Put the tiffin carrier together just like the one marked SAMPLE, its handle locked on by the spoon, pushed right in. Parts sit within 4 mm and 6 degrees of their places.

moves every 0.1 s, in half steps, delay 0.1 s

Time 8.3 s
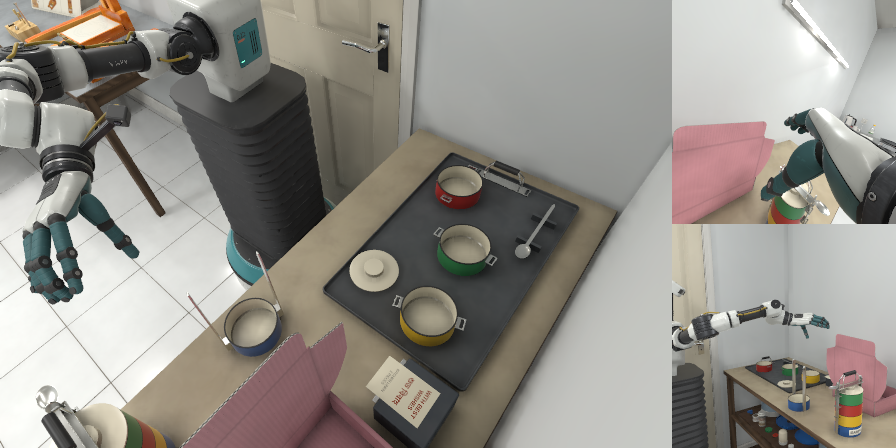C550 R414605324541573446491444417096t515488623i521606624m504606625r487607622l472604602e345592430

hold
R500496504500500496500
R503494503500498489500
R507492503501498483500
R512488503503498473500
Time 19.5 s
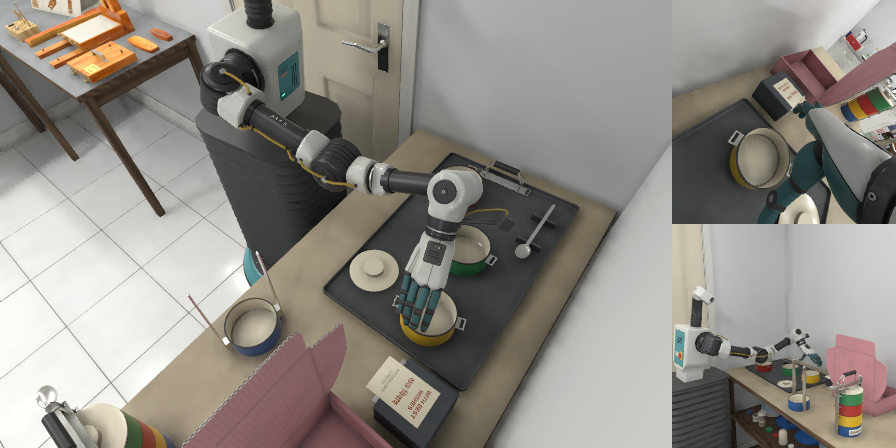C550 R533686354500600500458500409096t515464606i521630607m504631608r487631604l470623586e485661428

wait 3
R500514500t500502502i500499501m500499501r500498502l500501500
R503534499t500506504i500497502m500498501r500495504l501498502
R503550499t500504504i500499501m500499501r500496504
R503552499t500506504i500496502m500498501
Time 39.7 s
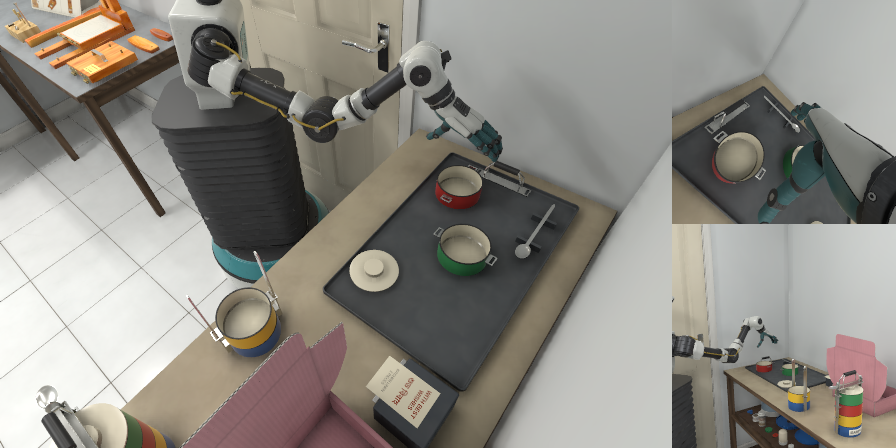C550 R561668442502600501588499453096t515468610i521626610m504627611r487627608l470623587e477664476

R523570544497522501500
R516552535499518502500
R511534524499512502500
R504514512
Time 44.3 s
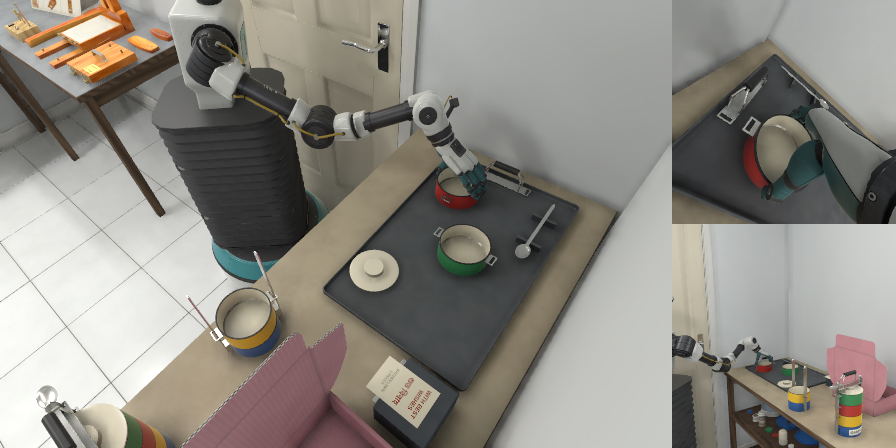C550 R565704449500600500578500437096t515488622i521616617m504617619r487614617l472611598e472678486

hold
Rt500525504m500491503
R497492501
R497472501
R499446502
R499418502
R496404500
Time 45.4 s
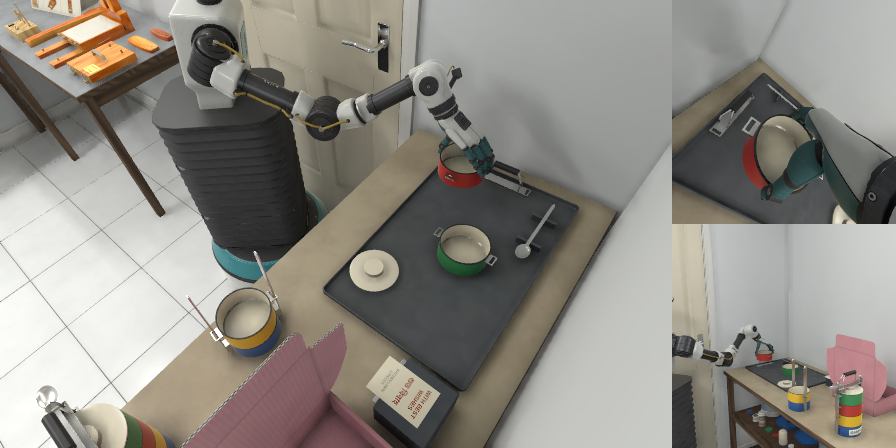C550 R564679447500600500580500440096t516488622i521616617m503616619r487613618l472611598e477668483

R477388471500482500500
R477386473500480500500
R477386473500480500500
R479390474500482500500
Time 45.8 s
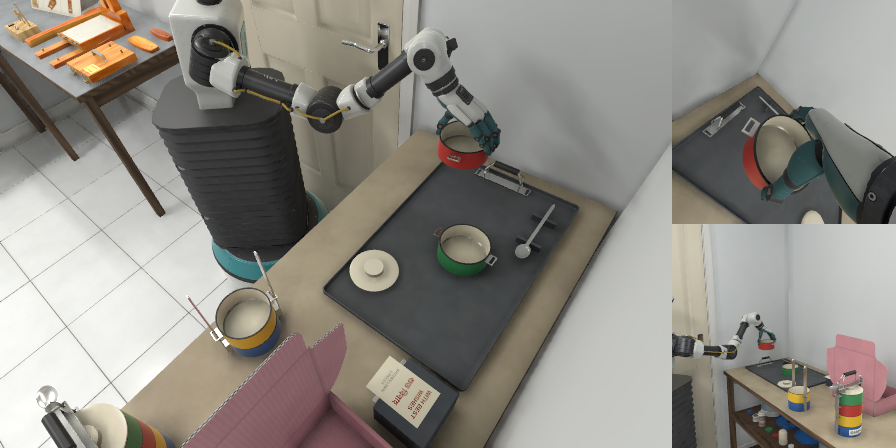C550 R560657441500600500587500451096t515488622i521616617m504616619r487613618l472611598e480656477

R480392474498482499500
R480400474498484499500
R484420480500486500500
R486442487500492500500
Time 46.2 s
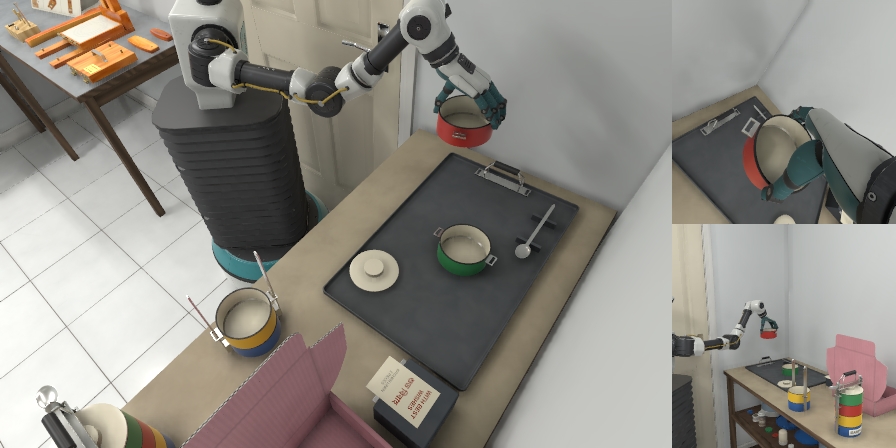C550 R557636435500600499593500463096t515488621i522616617m504616619r487613618l472611598e482640473

R493468497
hold
R498496504
hold
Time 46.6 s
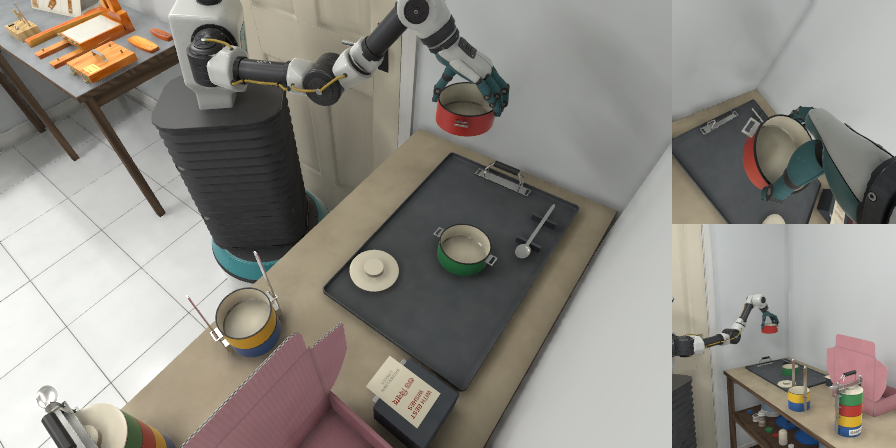C550 R555629433500600500594500466096t515488621i522616617m504616619r487613618l472611598e482632472

R497496503500498500500
hold
hold
B500500498
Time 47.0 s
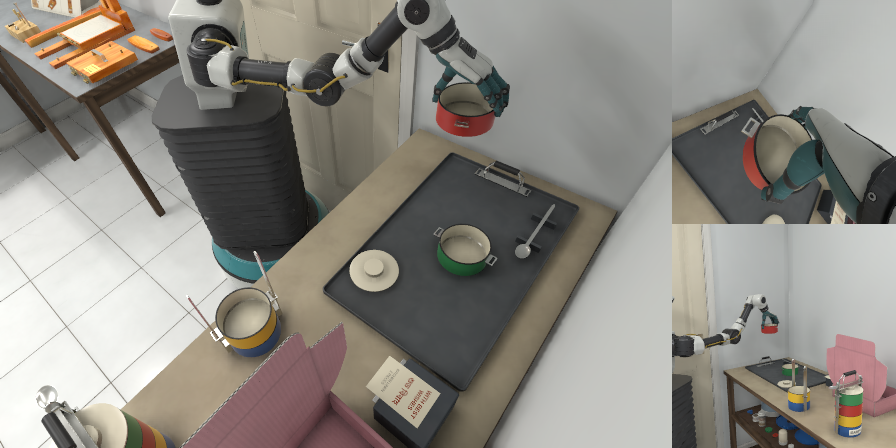C550 R555629434500600500594500467096t515488621i522616617m504616619r487613618l472611598e482633472

B500500489
B500499477
B500499465
B499499455
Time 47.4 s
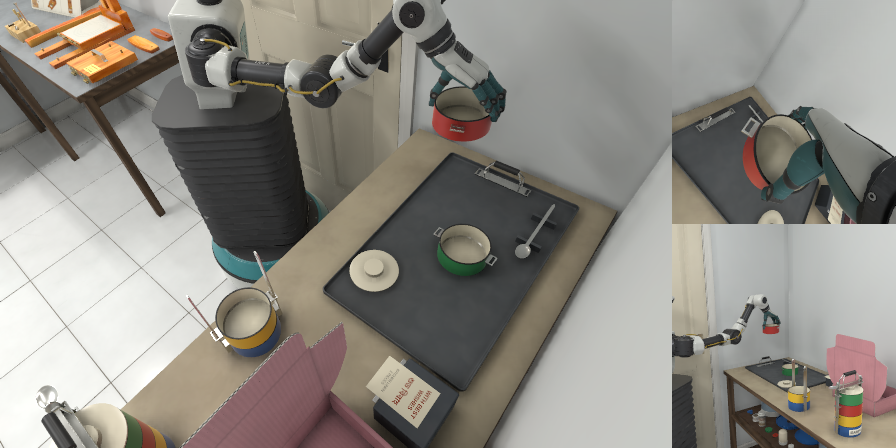C550 R552629428500600500593500464096t515488621i522616617m504616619r487613618l472611598e479633468

B499499445
B499499436
R497494503 B499498430
B499498426
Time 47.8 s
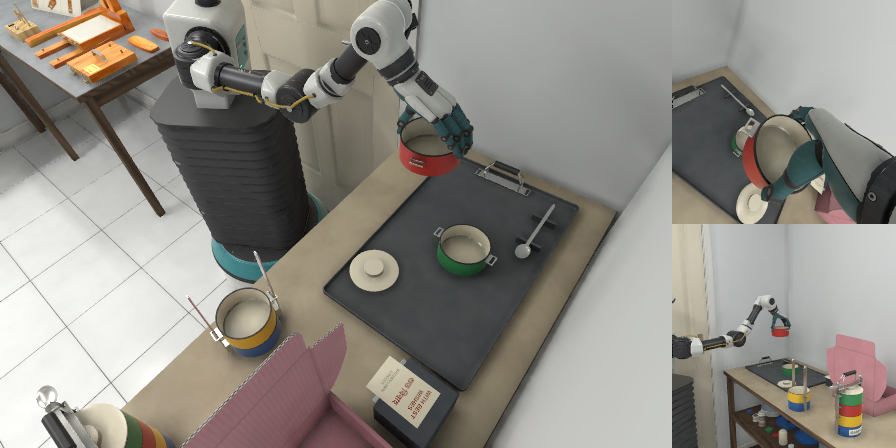C550 R530629403500600500586500449096t515488621i522616617m504616619r487613618l472611598e465633455

B499498423
B499499422
Rt500525504i499488504m500491502r501494502 B499499425
B499498429
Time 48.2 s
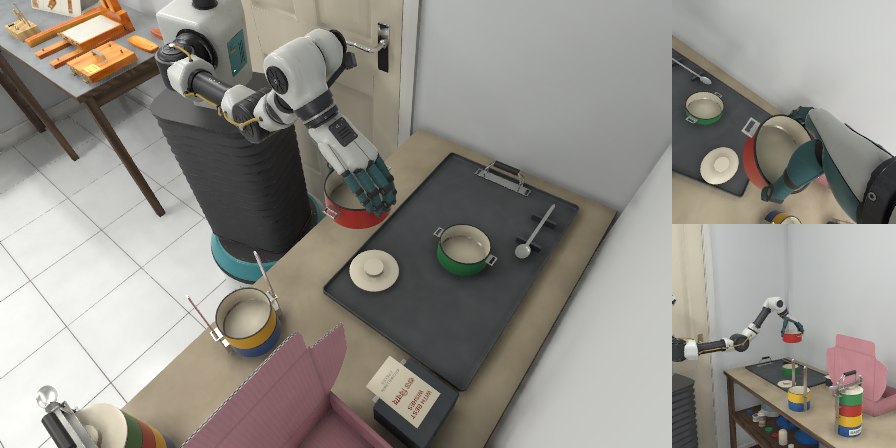C550 R493629374500600500572500431096t515488621i522616617m504616619r487613618l472611598e442632440

B500498434
B500499442
B499499450
B499499462
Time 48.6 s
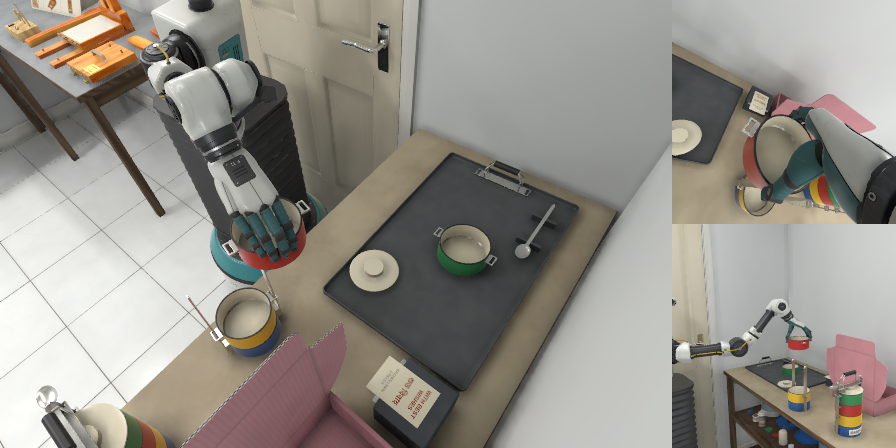C550 R456629357500600500557500418096t515488621i521616617m504616619r487613618l472611598e420632431

B500499472
B500500485
hold
hold
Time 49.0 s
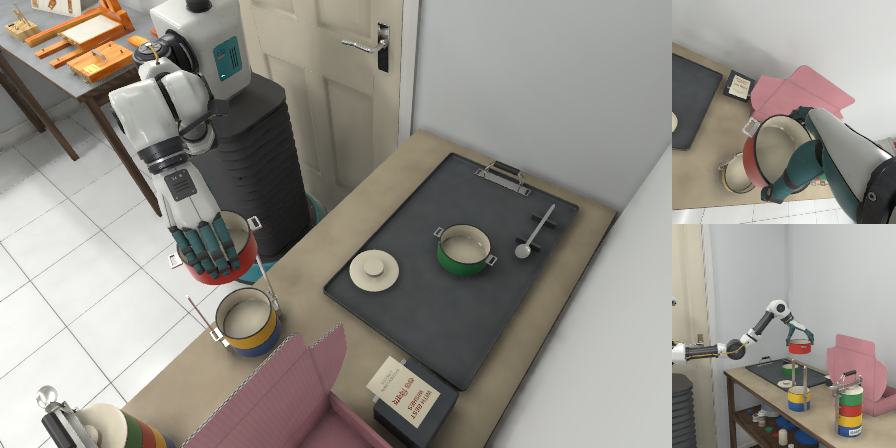C550 R439629352500600500549500413096t515488621i521616617m504616619r487613618l472611598e409632429

hold
hold
hold
R484512502500492500500
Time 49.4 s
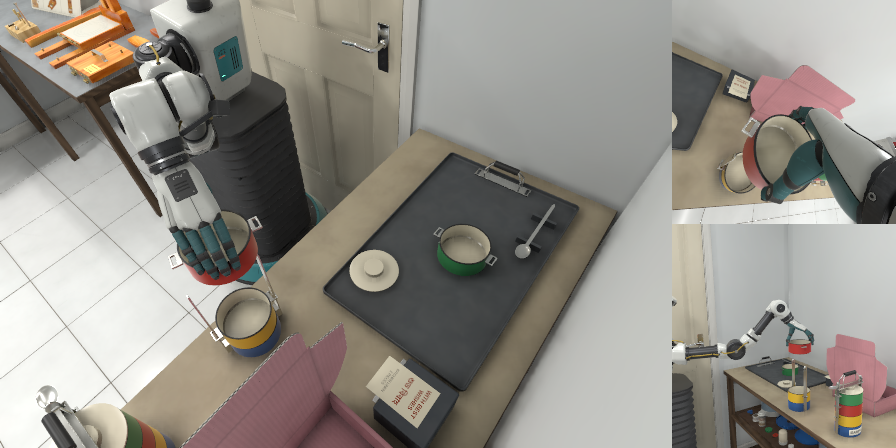C550 R440629352500600500549500413096t515488621i521616617m504616619r487613618l472611598e409632429

R470528498500486500500
R466536494500484500500
R469528496498488499500
R482514501498492499500
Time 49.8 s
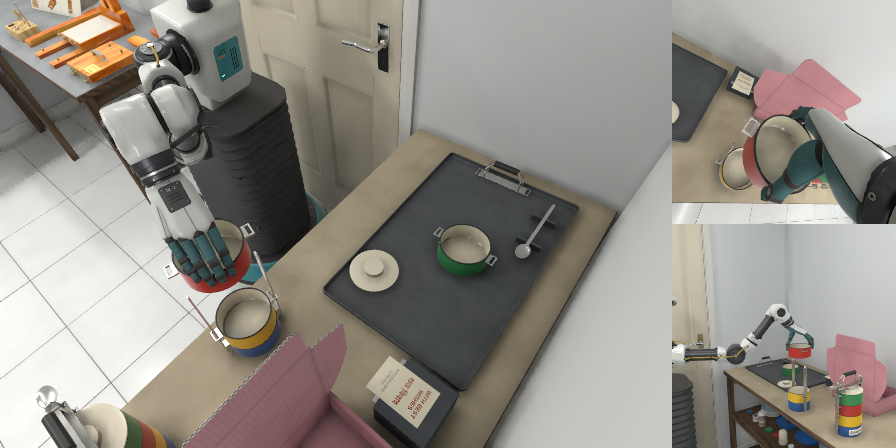C550 R435634351500600500556500417096t515488622i521616617m504616619r487613618l472611598e404638427

hold
Rt498524504i499489504
hold
hold
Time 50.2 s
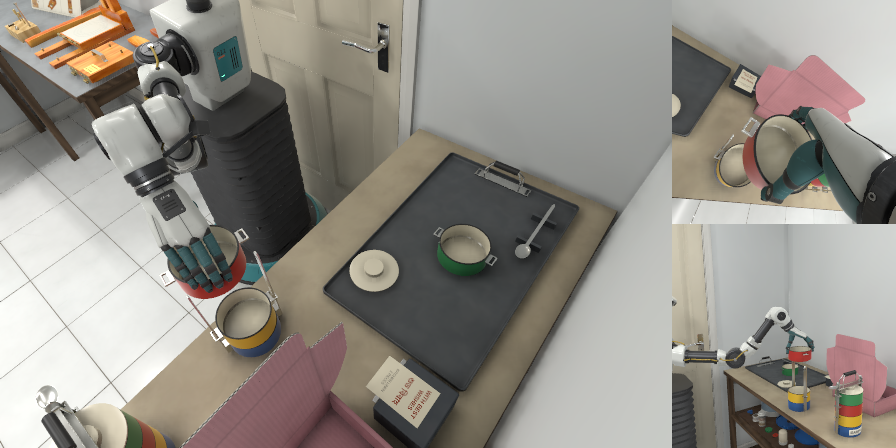C550 R433636350500600499559499419096t515488621i521616617m504616619r487613618l472611598e402641426

hold
hold
R498496504
R497496503
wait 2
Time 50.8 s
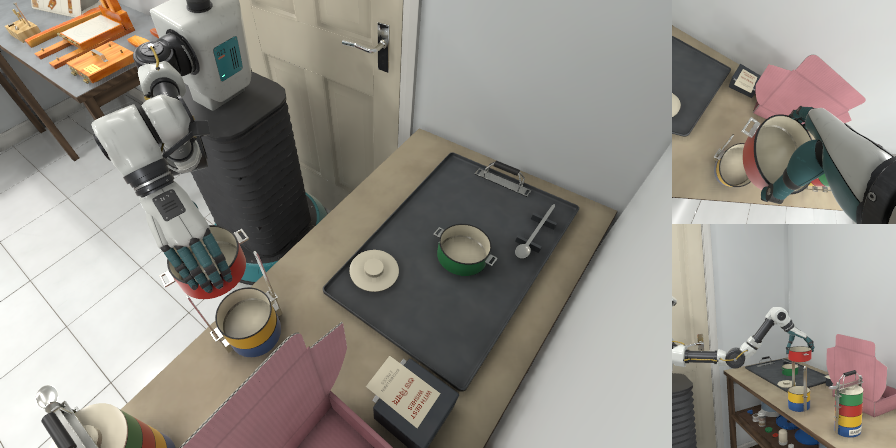C550 R433637350500600499559499419096t515488621i521616617m504616619r487613618l472611598e401641426

hold
R504514510500498500500
R509532515501494498500
R510546513501494498500
R505544509500496500500
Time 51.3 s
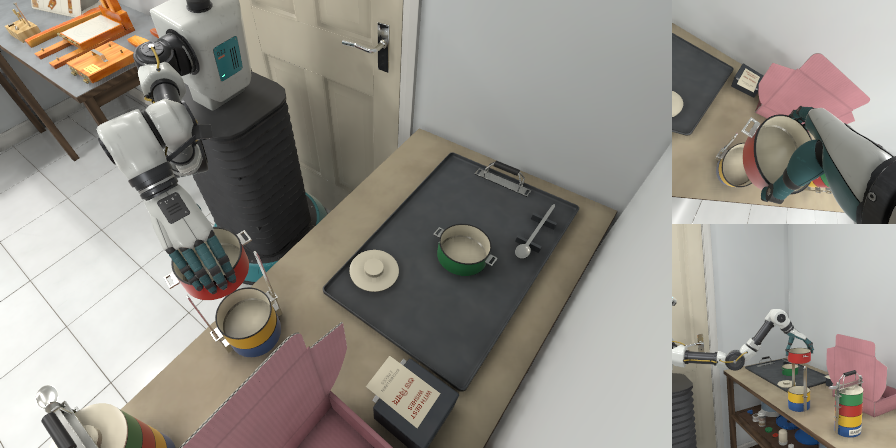C550 R434640351500600500561499420096t515488621i521616617m504616619r487613618l472611598e400645426

R501542507
R500534504
R500518504
R500504504
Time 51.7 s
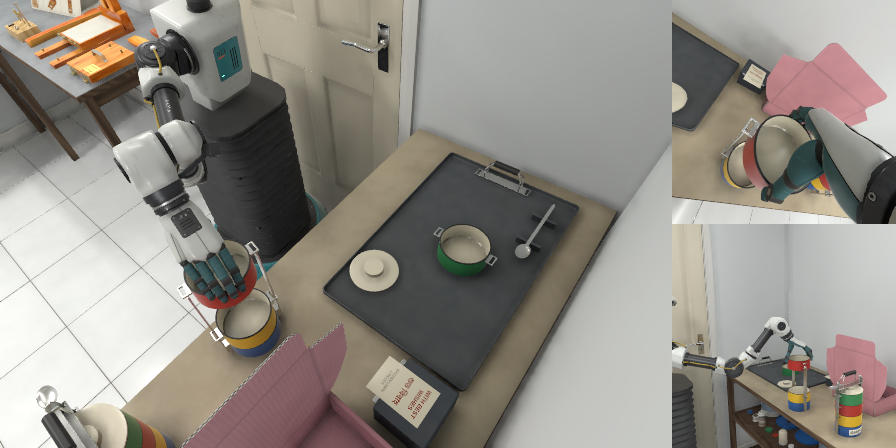C550 R434650352500600500562500421096t515488621i521616617m504616619r487613618l472611598e397653427

hold
hold
R500502504500498500500
R500510506
R498520506
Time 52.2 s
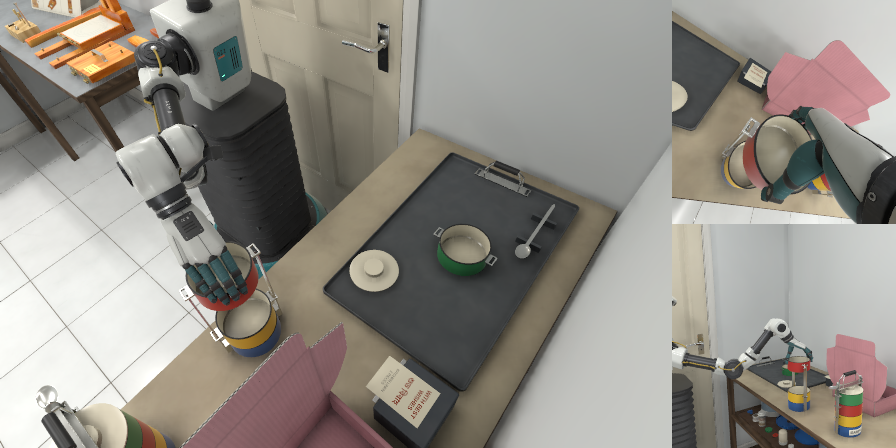C550 R435651352500600500562500422096t515488621i521616617m504616619r487613618l472611598e397654427

R498528504
R499546502
R500564504
R498576504
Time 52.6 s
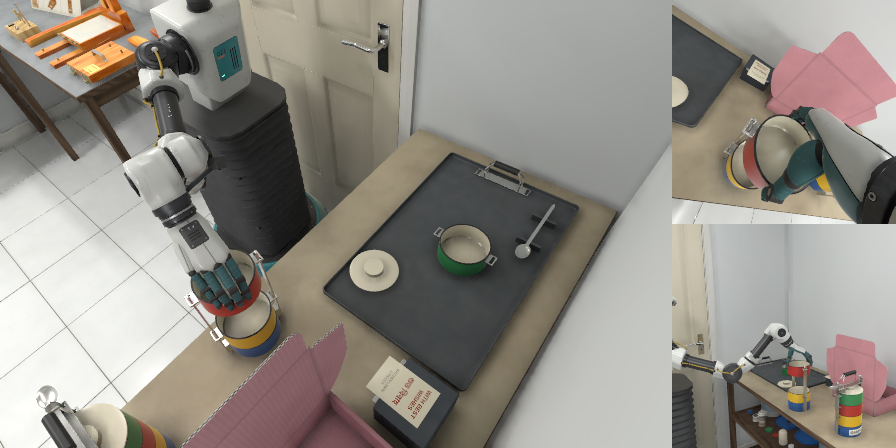C550 R435659352500600500563500422096t515488621i521616617m504616619r487613618l472611598e394660428

R498580504
R498568504
R498552504
R500536504
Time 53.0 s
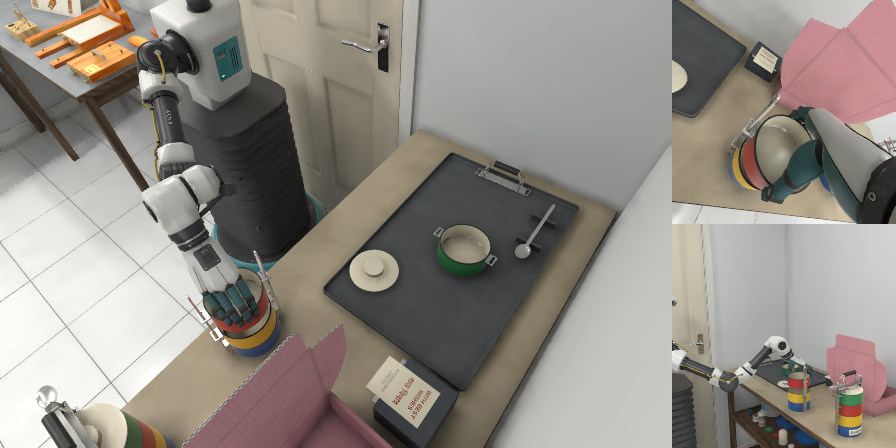C550 R434675352500600500563500422096t515488621i521616617m504616619r487613618l472611598e388670430

R500522504
R500508504
hold
hold
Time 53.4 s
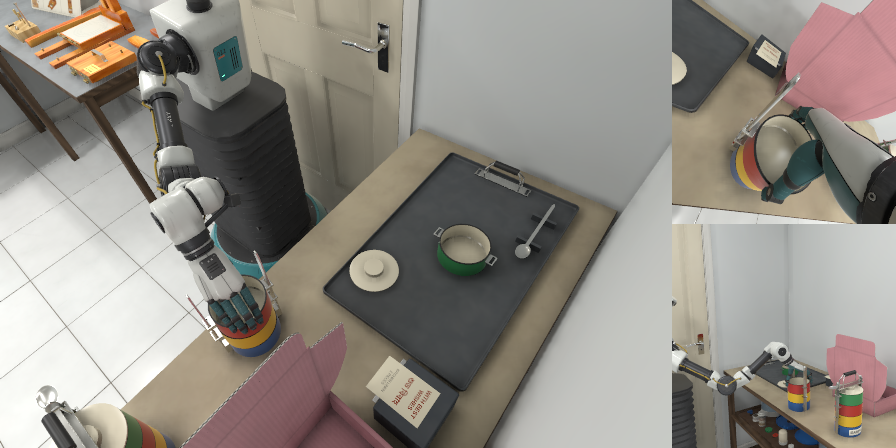C550 R434681352500600500563499422096t515488621i521616617m504616619r487613618l472611598e387673432

Rt500512503i499495502m500496501r501497501
R498498504t500501500i500500501m500500501r500500501
Rt500498499i500502499m500502499r500502499l500502498
Rt502496498i500503497m500504497r500503498l500504497
Rt502489494i500507493m500507493r500510492l500510491
Rt499486493i500509492m500507494r501509492l499509492
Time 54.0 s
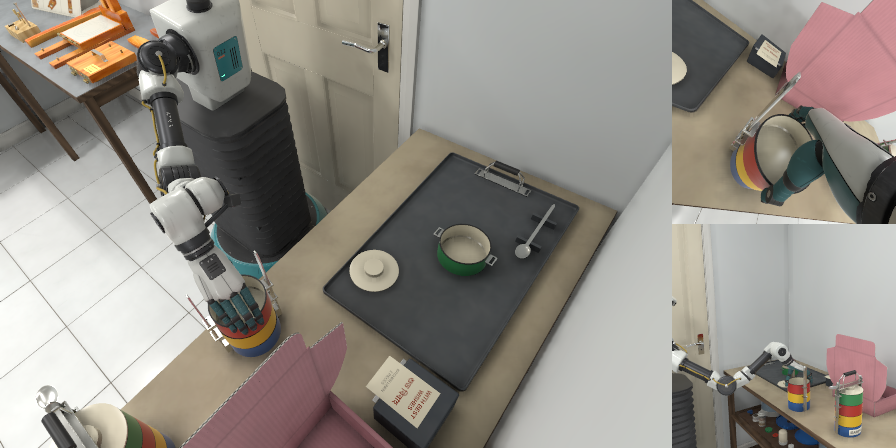C550 R434681353500600500563500422096t515485620i521619616m504619618r487616617l472611598e386673432

Rt499489494i500506496m500503497r501507494
Ri500499502l499502497
R501486503t500496497i500499502m500502499r500503498l499503497
R501470503
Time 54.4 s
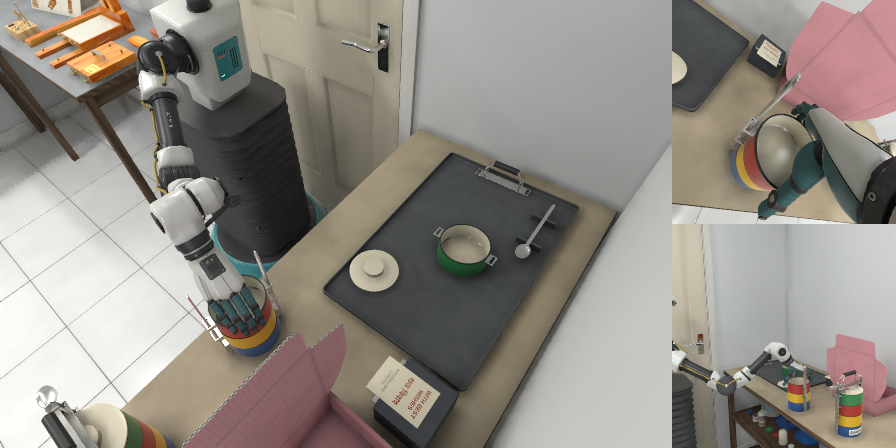C550 R434681353500600500563500422096t515472614i521626610m504625613r488625610l471620590e386673432

R500448504t500497498i500501499
R498428504t500498498
R499412502
R501404503
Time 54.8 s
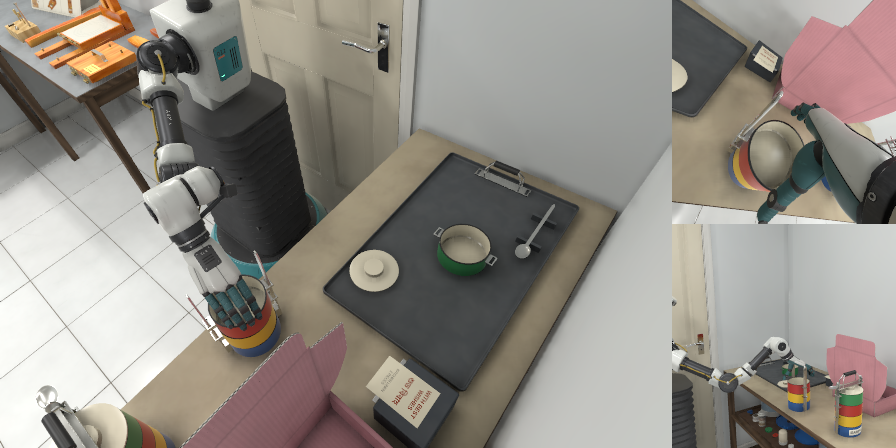C550 R434673353500600500563500422096t515468611i521626611m504627612r488627608l470622587e389669430

R500400504
R500396504
R495404507500494500500
R488420512500482500500
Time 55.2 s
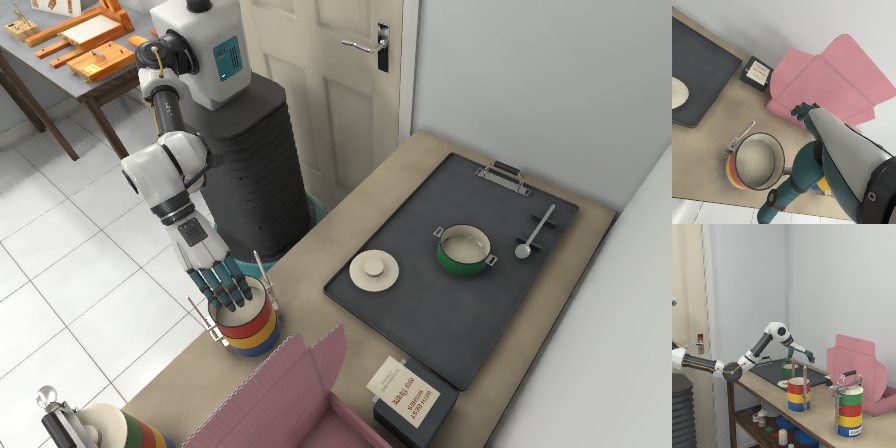C550 R434653353500600500563500422096t515467610i521626610m504627612r488627608l470622587e396656427

R483442515500474500500
R480458516498470499500
R483470515500474500500
R488478512500480500500
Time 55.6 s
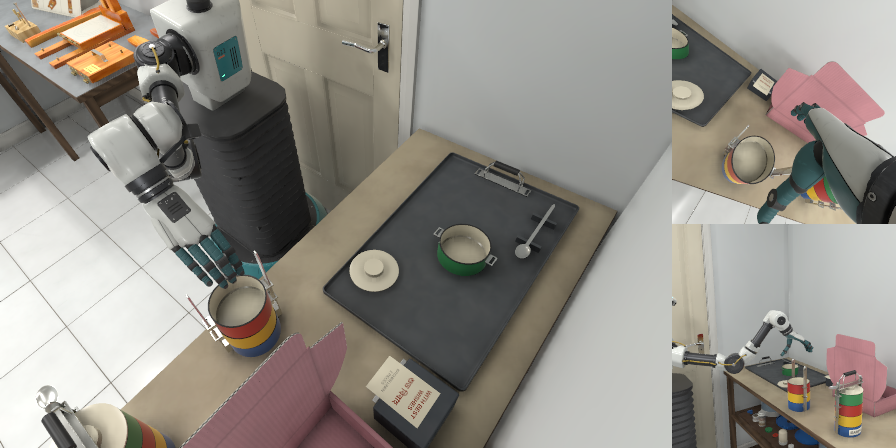C550 R432640355500600500574500433096t515467610i521626610m504627612r488627608l470622587e396646424

R494486508500488500500
hold
hold
hold
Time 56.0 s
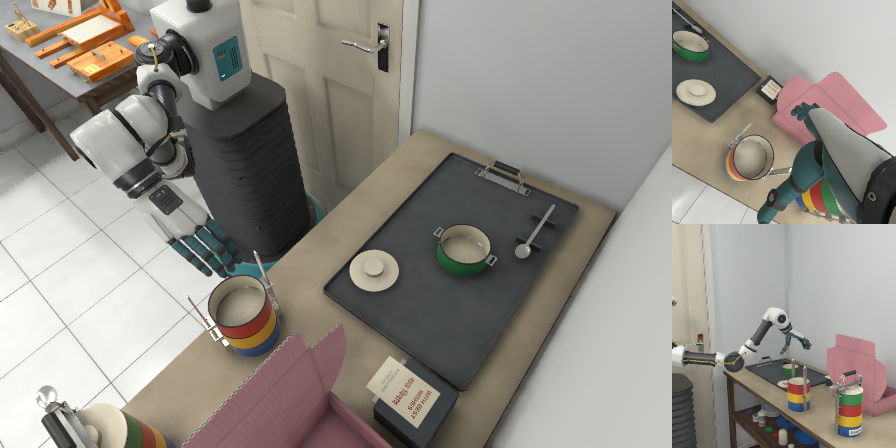C550 R430638356500600500581500441096t515467610i521626610m504627612r488627608l470622587e394644424

B502499504
B507498516
B514496532
R506500500 B520495547
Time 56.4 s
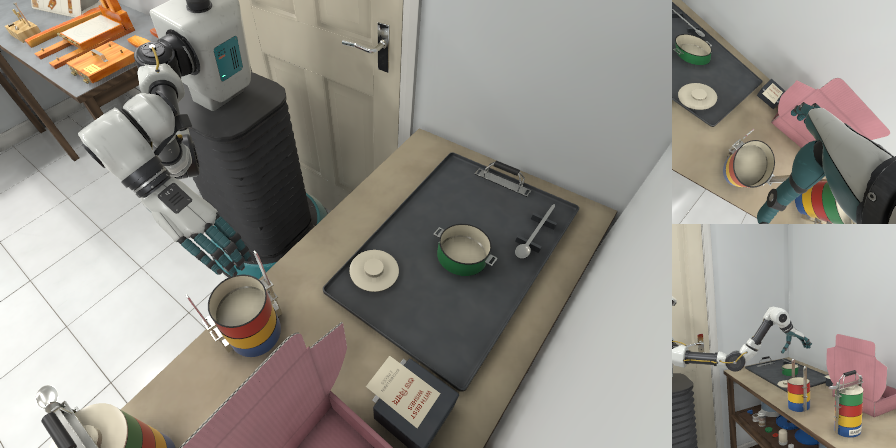C550 R436637356501600500582499443096t515467610i521626610m504627612r488627608l470622587e397644422

B525494559
B527493565
B528492566
B526493562
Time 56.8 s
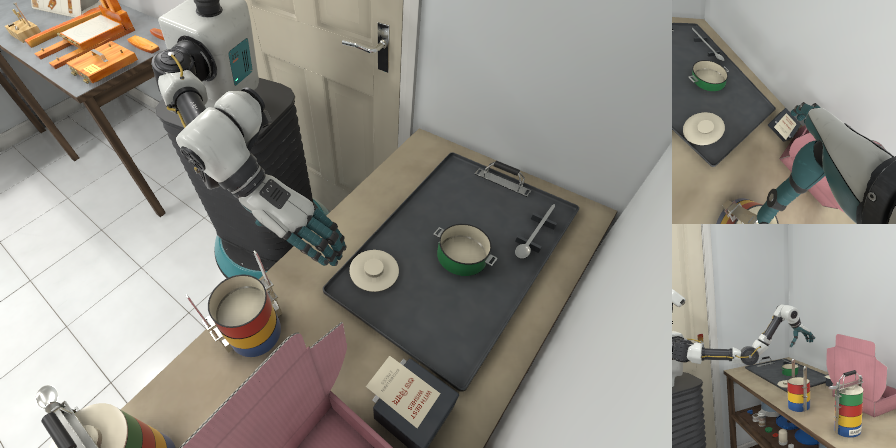C550 R477638358500600500591500459096t515467610i521626610m504627612r488627608l470622587e424644417

B522495552
B516496539
B509497523
B504498511
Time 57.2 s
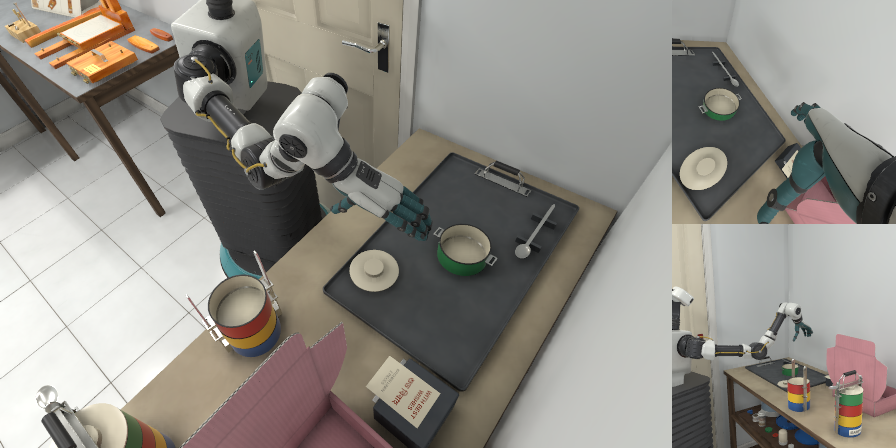C550 R509638365500600500596500473096t515467610i521626610m504627612r488627608l470622587e449644416

B506496515
B511492530
B517487546
B522484558
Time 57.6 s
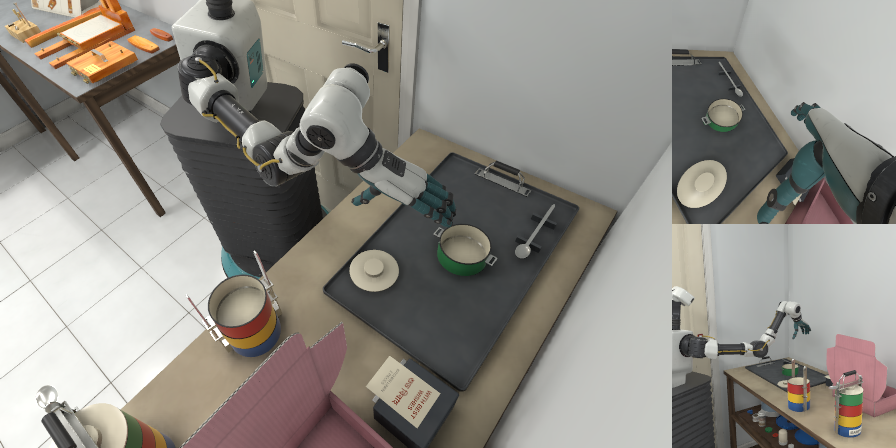C550 R520637370501600500598499479096t515467610i521626610m504627612r487627608l470622587e458644416

B525483565
B525483566
B523485561
B519487550
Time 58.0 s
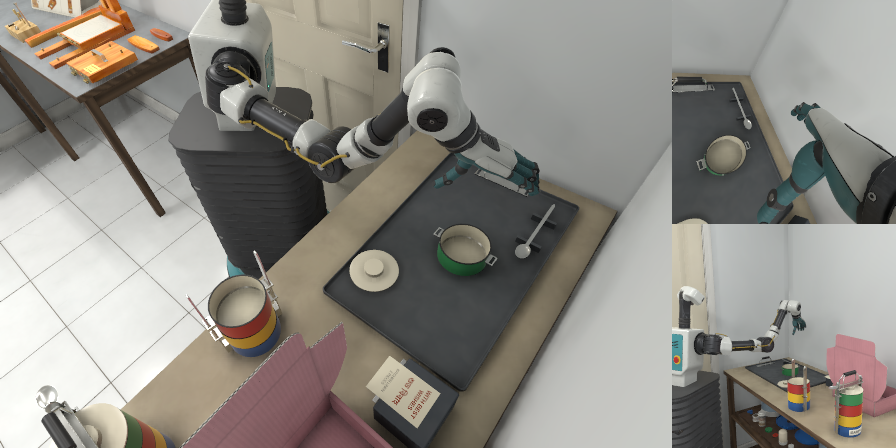C550 R558638384500600500600500498096t515467610i521626610m504627612r487627608l470622587e486644418

B514490537
B507495519
hold
hold
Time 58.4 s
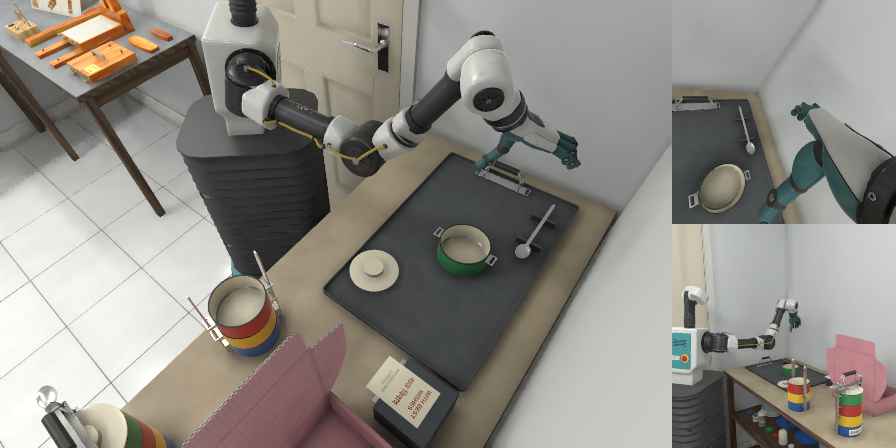C550 R574638394500600500600500508096t515467610i521626610m504627612r487627608l470622587e502644422

hold
hold
hold
hold
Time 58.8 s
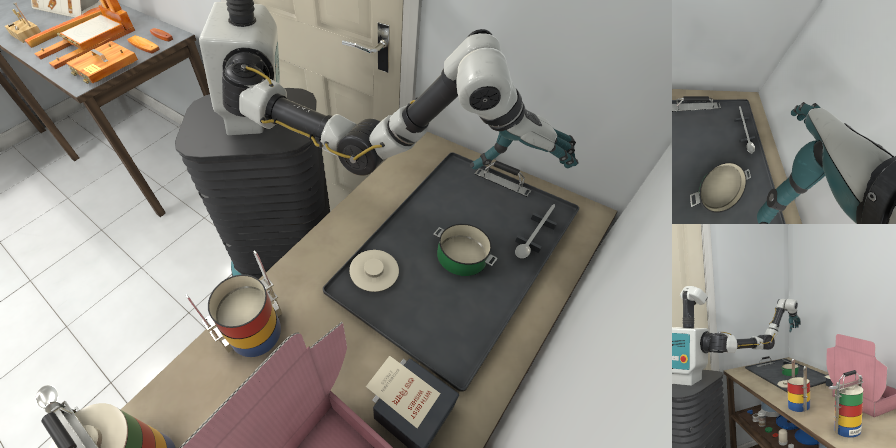C550 R573638394500600500600500507096t515467610i521626610m504627612r487627608l470622587e502644422

hold
hold
hold
hold
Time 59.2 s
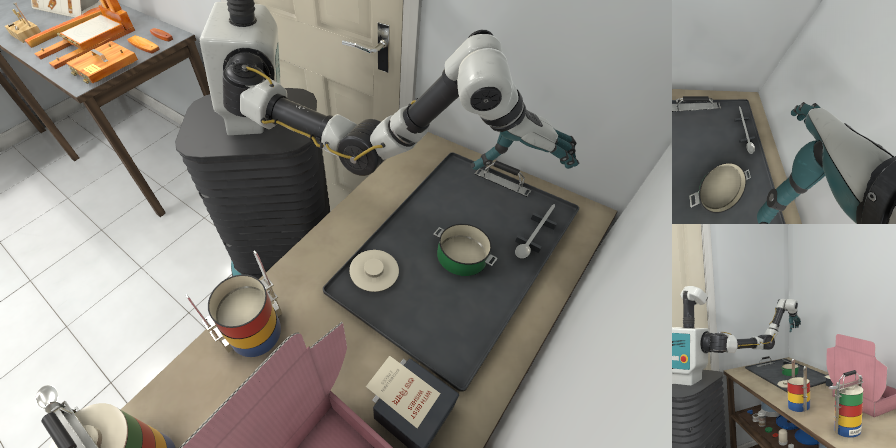C550 R573638394500600500600500507096t515467610i521626610m504627612r487627608l470622587e502644422

R492514503500492500500
R485532505500482500500
R479552504500472500500
R474564504500466500500
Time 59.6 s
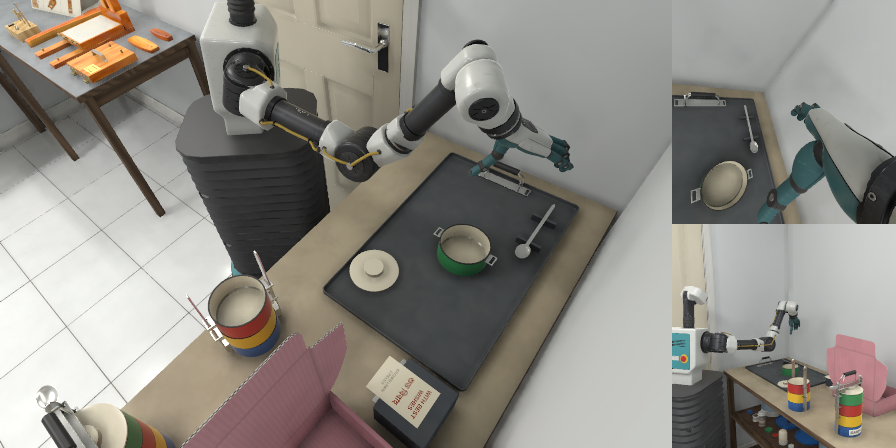C550 R572643394500600500599500516096t515467610i521626610m504627612r487627608l470622587e500647420

R474572506500464500500
R474574506500462500500
R474574506500462500500
R474574506502462501500
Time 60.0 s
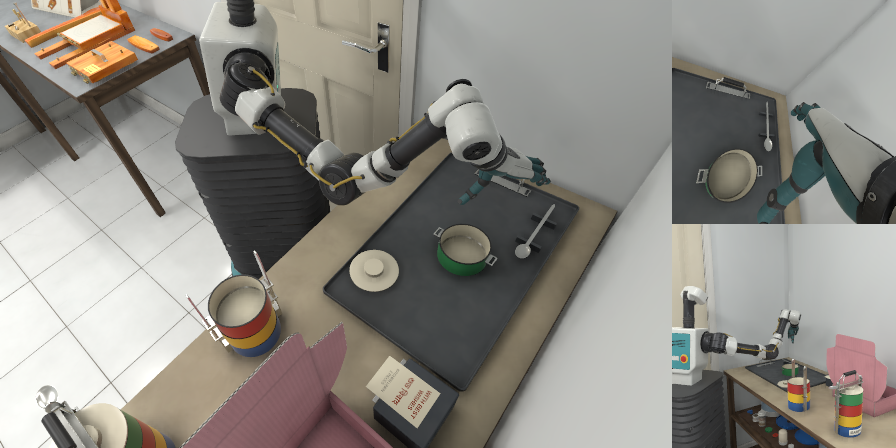C550 R567658395500600499591500541096t515467610i521626610m504627612r487627608l470622587e491657413

R472574505502462501500
R472574505500462500500
R474572506500464500500
R476568505500466500500
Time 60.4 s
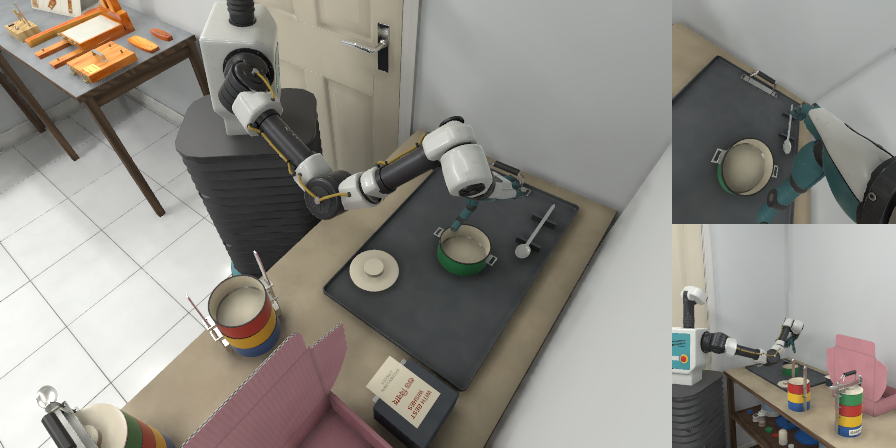C550 R562675396500600499576500565096t515467610i521626610m504627612r487627608l470622587e483664407

R481552505502474501500
R486534503502482501500
R490516502500490500500
hold
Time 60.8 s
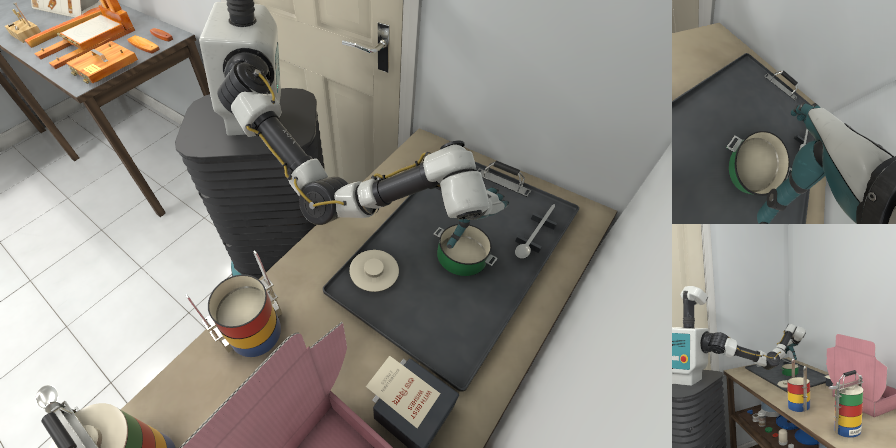C550 R558685396500600500564500577096t515467610i521626610m504627612r487627608l470622587e479667406

hold
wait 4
R498496504
hold
hold
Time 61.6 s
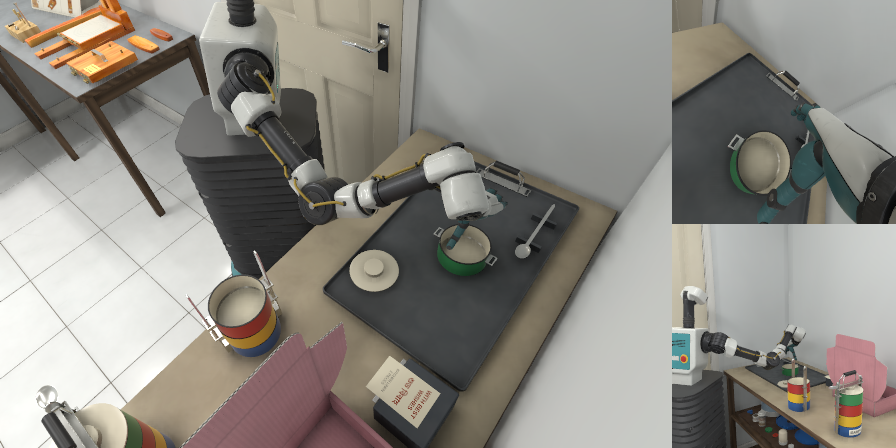C550 R558685396500600500563500577096t515467610i521626610m504627612r487627608l470622587e479667406

R499494502
hold
R497500501m500499500
R496516500
R494534500r500499501l500499501
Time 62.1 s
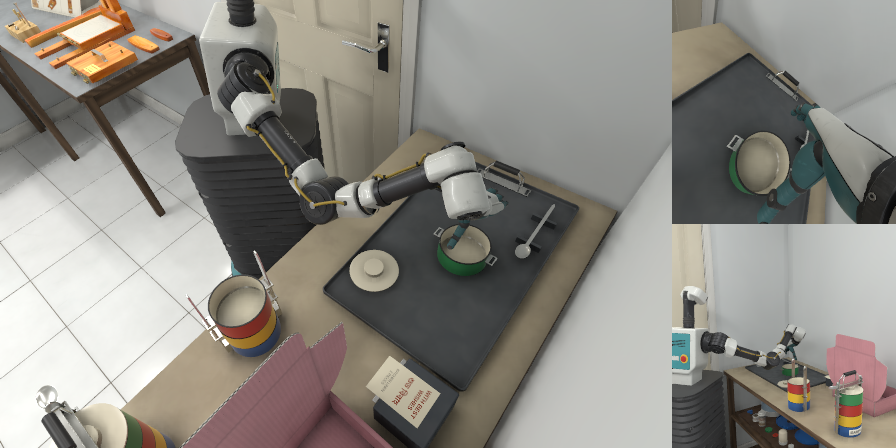C550 R559686396500600500563500577096t515467610i521626610m504627612r487627608l470622587e479667407

R494546500500502500500t500504503i500499501m500499501
R492552499t500501501i500501500m500501500
R494552500501502498500t500503502i500499501m500499500
R496546500t500501501i500495504m500495504r500495504l501497503
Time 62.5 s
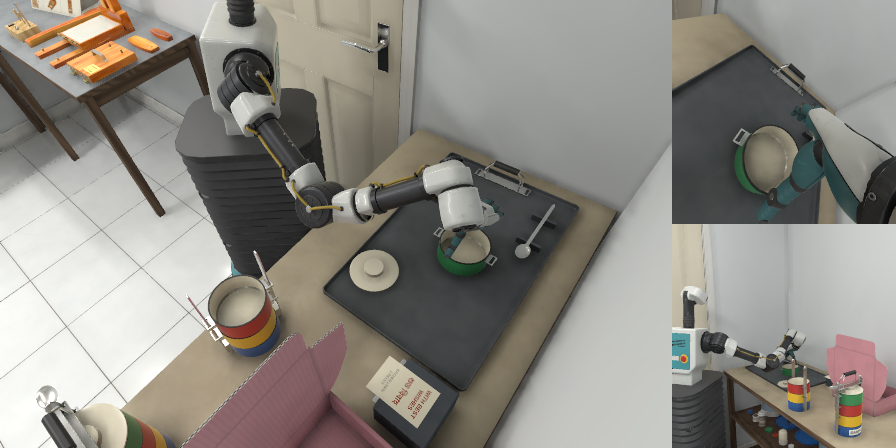C550 R558695396500600500564500577096t515469612i521626611m504626612r488626609l470621588e476671406

R496534498t500507505i500489508m500489508l502492508
R494522498t500509506i500495504m500493506r500494504
R496510500i500494504m500495504r500494504l501497503
Rt500499500i500499501m500498502l500498502
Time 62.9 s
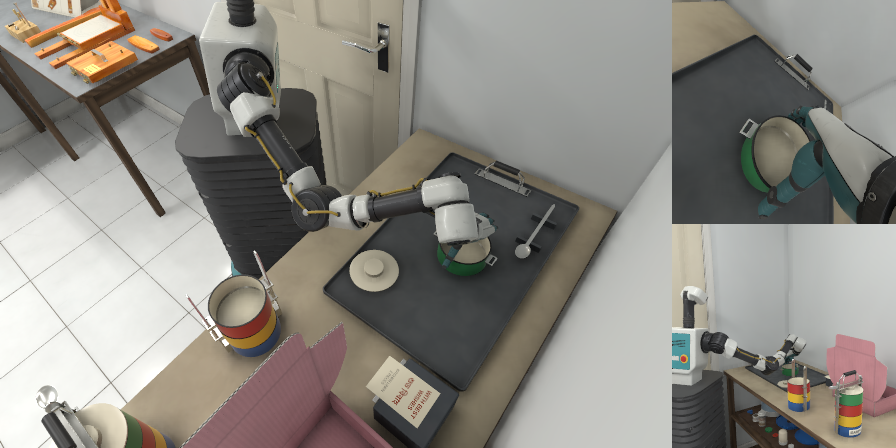C550 R557703395500600501565499576096t515475616i521618617m504618619r488621613l472615594e474674407

Rt500497498m500499500
Rt500499499i500499500r500495503l500495504
Rt500504502i500499500r500495503l500495504
hold
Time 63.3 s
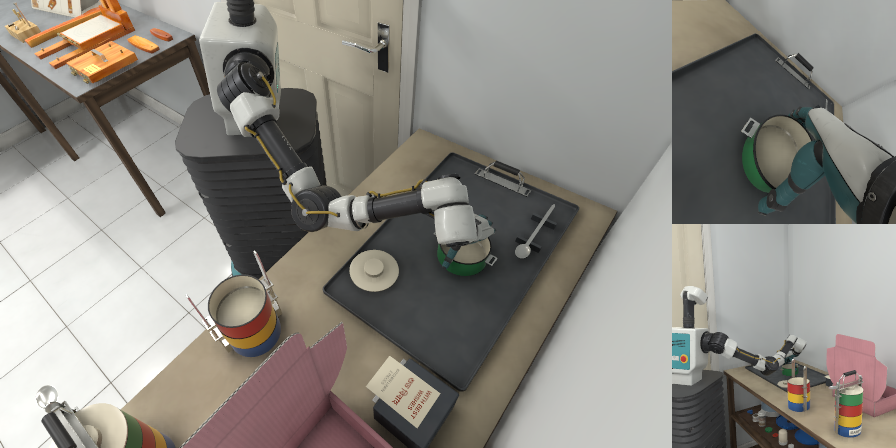C550 R557704395500600501564499576096t515476616i521618617m504617619r488616616l472612596e473674407

Rt500504502r500496503l500492505
Rt500503502r500501500l500493505
Rr500501499
Rt500502501
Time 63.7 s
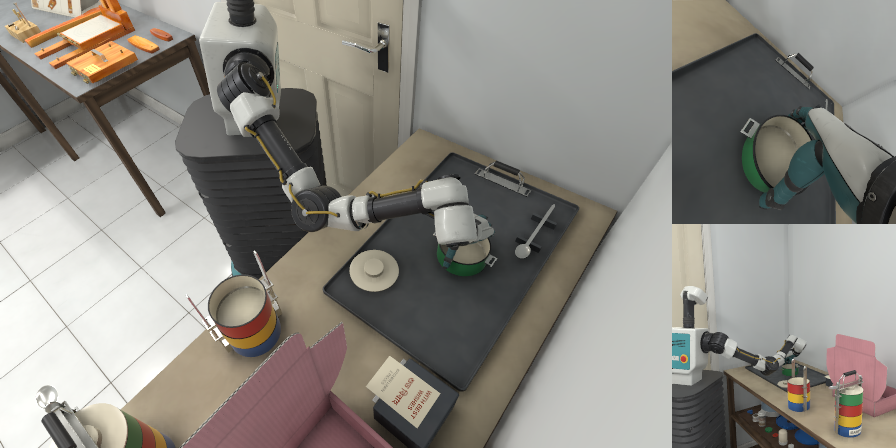C550 R557704395500600501564499576096t515481619i521618617m504617619r487613619l472604602e473674407

Rt500505503
R497496501l500501500
Rt500506501i500497501m500499500l500508495
Rt500509502i500496502
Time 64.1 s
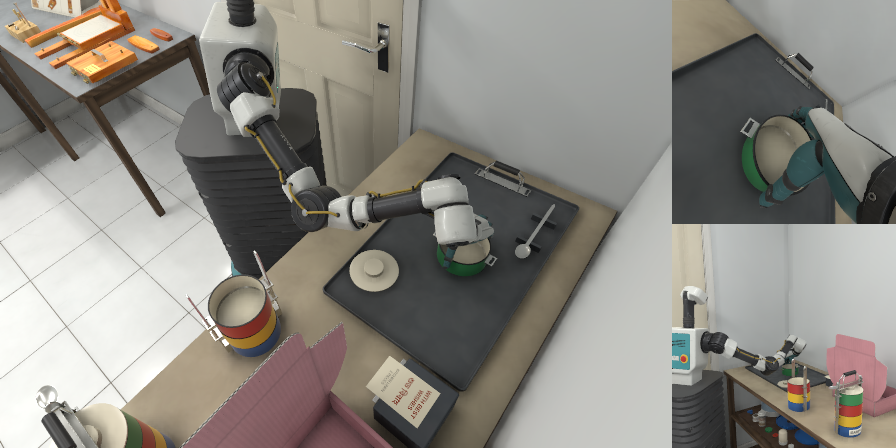C550 R557704395500600500564499576096t515481620i521618617m504617619r487614618l472602604e473674406

Rt500511503i500493504m500495503r500499500l500503498
Rt500509503i499492504m500494503
Rt500510503
Rt500512503i499492503
Rt500513503i500492503
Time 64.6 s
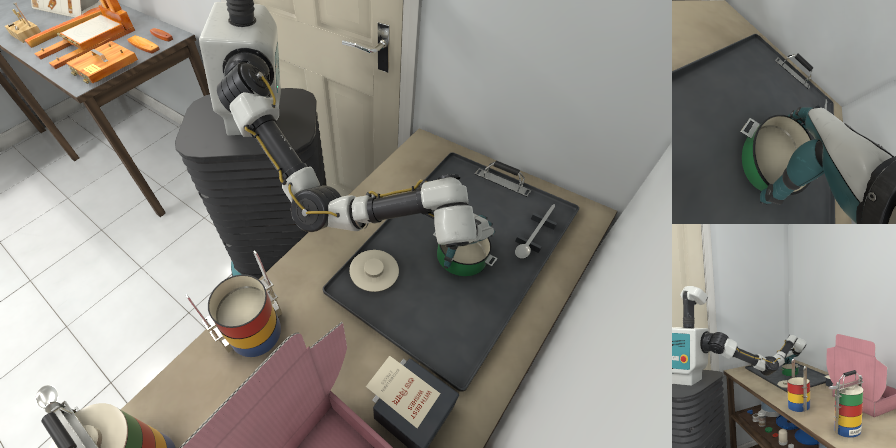C550 R557704395501600501564499576096t515485621i521616618m503616620r487613617l472607600e473674406

R497486501t500514504i500491504m501494502
R497466501t499515504
R498438504
R497418503t500518504i499490504m500494501
R498408499498506499500
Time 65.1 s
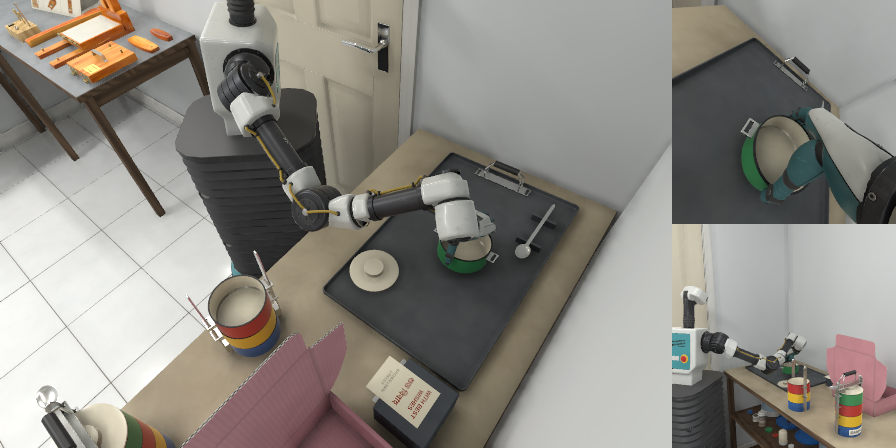C550 R557698395500600501564499576096t515485621i522616618m504615621r487613617l472607600e474672406

R500404494498514499500t500520504i499488504m500493501r500499501
R504408486500524500500
R503412482500530500500t500522504i499487504m500492501r500498501
R505416478500534500500t501523505i499487505r501496501
